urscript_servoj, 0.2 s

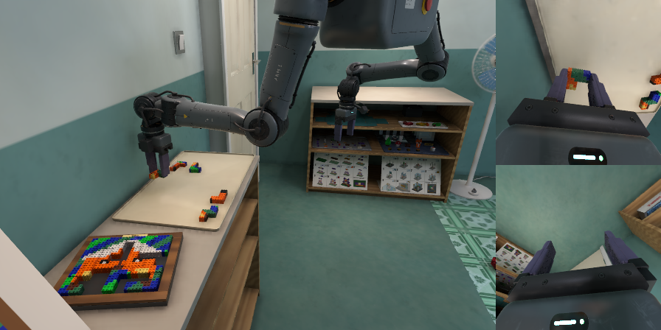R joints -18 43 0 107 -82 -50 96, 267 -379 29, 0 0 -100, 0 100 0, 94. L joints 8 5 21 89 11 -99 76, 450 430 71, 1 0 -100, -95 -32 -1, 40. Torso joints 502. Base. Camera -403 839 481, 67 -62 -40, -69 -72 -2
servoj([-0.3069, 0.7432, -0.0054, 1.8678, -1.4363, -0.8642, 1.6724]) # right
rq_move(0) # right
servoj([0.1466, 0.0840, 0.3641, 1.5563, 0.1983, -1.7195, 1.3244]) # left
rq_move(145) # left
set_torso([0.502])
set_base([0.000, 0.000, 0.0000])

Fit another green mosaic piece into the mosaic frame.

servoj([-0.3069, 0.7439, -0.0053, 1.8688, -1.4375, -0.8646, 1.6739]) # right
servoj([0.1018, 0.0544, 0.5701, 1.6272, -0.0468, -1.7413, 1.2096]) # left
rq_move(175) # left
